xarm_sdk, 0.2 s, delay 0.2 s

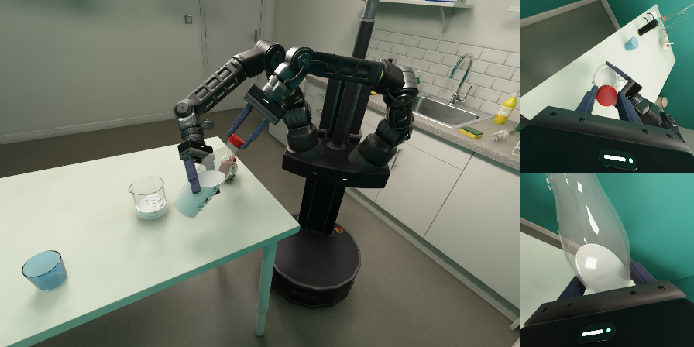R 600 -382 1030, 63 50 -59, 77 -30 57, 79. L 525 -312 1173, 37 -51 -78, -18 -86 48, 42. Camera 1156 -100 1516, -80 -18 -57, -26 96 6
right.set_servo_cartesian([599.8, -382.3, 1030.3, 135.8, -35.2, 97.8])
right.set_gripper_position(608)
left.set_servo_cartesian([524.8, -312.0, 1173.1, 148.4, -23.9, 2.2])
left.set_gripper_position(326)

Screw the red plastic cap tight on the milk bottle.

right.set_servo_cartesian([598.9, -383.3, 1032.3, 138.3, -34.7, 98.6])
right.set_gripper_position(535)
left.set_servo_cartesian([524.0, -312.4, 1172.3, 158.9, -33.4, -19.9])
left.set_gripper_position(251)
